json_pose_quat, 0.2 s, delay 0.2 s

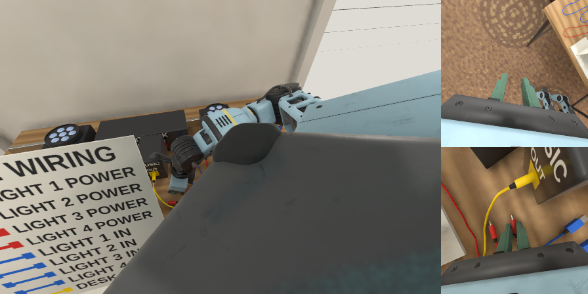R 434 -235 15, 29 19 -94, 54 -84 0, 10. L 288 570 332, 35 0 -94, -1 -100 0, 30. Base. Head -58 48. Camera 139 -67 565, 36 -57 -74, -85 -53 0
{"right": {"position": [0.434, -0.235, 0.015], "rotation": [0.050, -0.944, -0.278, -0.168], "gripper": 0.010}, "left": {"position": [0.288, 0.570, 0.332], "rotation": [0.002, -0.984, 0.003, -0.175], "gripper": 0.030}, "base": [0.000, 0.000, 0.000], "head": [-1.011, 0.838]}

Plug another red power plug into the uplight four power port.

{"right": {"position": [0.429, -0.266, 0.051], "rotation": [0.035, -0.965, -0.196, -0.171], "gripper": 0.000}}
